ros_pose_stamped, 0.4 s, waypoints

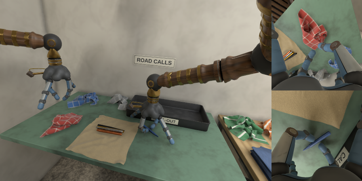R 590 -132 8, 0 0 -100, 85 -53 0, 23, tips 0 -21 163, 145 0 158, 0 21 163, -146 0 158. L 509 359 158, 0 -1 -100, -18 98 0, 18, tips 0 19 179, 146 0 158, 0 -19 179, -143 0 160. Base. Camera -42 -196 485, 90 22 -36, 26 -96 6
right_pose: {position: {x: 0.5899, y: -0.1324, z: 0.0075}, orientation: {x: -0.873, y: -0.487, z: 0.000, w: 0.001}}
right_gripper: {position: 0.0232}
right_thumb: {thumb_x: 0.0000, thumb_y: -0.0213, thumb_z: 0.1628}
right_index: {index_x: 0.1454, index_y: -0.0001, index_z: 0.1576}
right_middle: {middle_x: -0.0003, middle_y: 0.0215, middle_z: 0.1628}
right_ring: {ring_x: -0.1459, ring_y: 0.0001, ring_z: 0.1575}
left_pose: {position: {x: 0.5086, y: 0.3594, z: 0.1581}, orientation: {x: 0.090, y: -0.996, z: 0.003, w: 0.002}}
left_gripper: {position: 0.0177}
left_thumb: {thumb_x: 0.0000, thumb_y: 0.0187, thumb_z: 0.1789}
left_index: {index_x: 0.1458, index_y: -0.0001, index_z: 0.1576}
left_middle: {middle_x: -0.0001, middle_y: -0.0185, middle_z: 0.1785}
left_ring: {ring_x: -0.1433, ring_y: 0.0001, ring_z: 0.1600}
base: {forward: 0.0000, left: 0.0000, turn_left: 0.000}

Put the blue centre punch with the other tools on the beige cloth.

right_pose: {position: {x: 0.5899, y: -0.1328, z: -0.0021}, orientation: {x: -0.873, y: -0.487, z: 0.000, w: 0.001}}
right_gripper: {position: 0.0234}
right_thumb: {thumb_x: 0.0000, thumb_y: -0.0214, thumb_z: 0.1629}
right_index: {index_x: 0.1457, index_y: -0.0001, index_z: 0.1573}
right_middle: {middle_x: -0.0003, middle_y: 0.0216, middle_z: 0.1628}
right_ring: {ring_x: -0.1469, ring_y: 0.0001, ring_z: 0.1573}
left_pose: {position: {x: 0.5086, y: 0.3596, z: 0.1580}, orientation: {x: 0.090, y: -0.996, z: 0.002, w: 0.002}}
left_gripper: {position: 0.0179}
left_thumb: {thumb_x: 0.0000, thumb_y: 0.0178, thumb_z: 0.1780}
left_index: {index_x: 0.1455, index_y: -0.0002, index_z: 0.1578}
left_middle: {middle_x: 0.0000, middle_y: -0.0189, middle_z: 0.1787}
left_ring: {ring_x: -0.1465, ring_y: 0.0001, ring_z: 0.1569}
base: {forward: 0.0000, left: 0.0001, turn_left: 0.000}
